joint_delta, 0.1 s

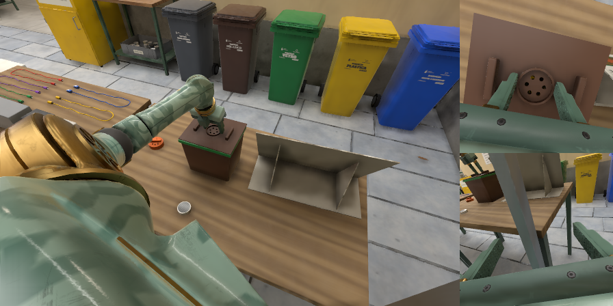R joints -18 22 4 74 144 -76 78, 305 -257 91, 60 79 -15, 80 -60 2, 110. L joints 15 51 -2 79 70 -90 -135, 452 573 205, 31 15 -94, 43 -91 0, 57. Torso joints 501. Base. Head 48 47. Camera 77 59 739, 46 51 -73, 75 -66 0

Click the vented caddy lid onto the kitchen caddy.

R499500500501500500500500 L497503501505507494505490 B500500500
